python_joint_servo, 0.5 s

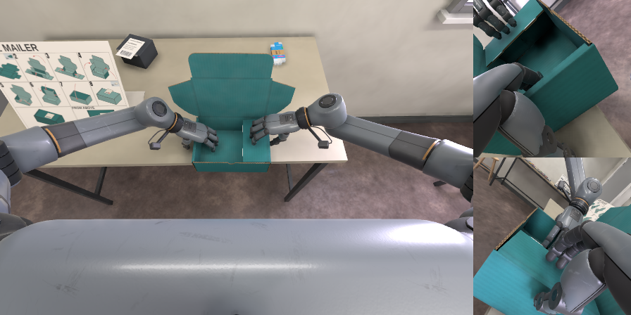R joints 29 59 -64 89 -46 44 79, 442 -90 887, 1 35 -94, 0 94 35, 47, tips 17 14 123, 26 79 125, 6 78 125, -15 77 121. L joints 37 57 -71 83 -69 41 96, 457 132 819, 4 0 -100, 0 100 0, 78, tips 17 1 124, 28 -93 125, 6 -95 125, -17 -94 121. Torso joints 752. Base. Head 0 65. Camera 107 0 1484, 42 0 -91, 0 -100 0
right.servo_j([0.512, 1.033, -1.115, 1.560, -0.801, 0.764, 1.380])
right.gripper.move(0.047)
right.move_thumb(0.017, 0.014, 0.123)
right.move_index(0.026, 0.079, 0.125)
right.move_middle(0.006, 0.078, 0.125)
right.move_ring(-0.015, 0.077, 0.121)
left.servo_j([0.644, 0.992, -1.240, 1.447, -1.204, 0.716, 1.675])
left.gripper.move(0.078)
left.move_thumb(0.017, 0.001, 0.124)
left.move_index(0.028, -0.093, 0.125)
left.move_middle(0.006, -0.095, 0.125)
left.move_ring(-0.017, -0.094, 0.121)
torso.move(0.752)
base.move(0.000, 0.000, 0.000)
head.move(-0.001, 1.141)

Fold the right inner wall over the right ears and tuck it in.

right.servo_j([0.647, 1.045, -1.248, 1.577, -0.968, 0.693, 1.589])
right.gripper.move(0.028)
right.move_thumb(0.017, 0.022, 0.122)
right.move_index(0.026, 0.075, 0.124)
right.move_middle(0.006, 0.076, 0.124)
right.move_ring(-0.015, 0.072, 0.121)
left.servo_j([0.662, 0.973, -1.269, 1.423, -1.241, 0.712, 1.705])
left.gripper.move(0.082)
left.move_index(0.028, -0.091, 0.125)
left.move_middle(0.006, -0.103, 0.126)
left.move_ring(-0.016, -0.094, 0.121)
torso.move(0.751)
